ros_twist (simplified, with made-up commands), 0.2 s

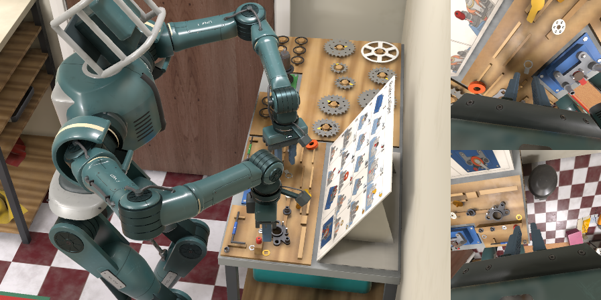R 460 -251 110, 0 0 -100, 10 -99 0, 20. L 467 68 41, 1 0 -100, -87 -49 -1, 26. Base. Camera 630 -1411 1428, -16 73 -67, 98 17 -5

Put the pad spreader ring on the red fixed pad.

right_twist: {linear: {x: 0.000, y: 0.000, z: 0.000}, angular: {x: 0.00, y: 0.00, z: 0.00}}
right_gripper: {position: 0.020}
left_twist: {linear: {x: 0.000, y: 0.001, z: -0.004}, angular: {x: 0.00, y: 0.00, z: 0.00}}
left_gripper: {position: 0.022}
cmd_vel: {linear: {x: 0.000, y: 0.000}, angular: {z: 0.00}}
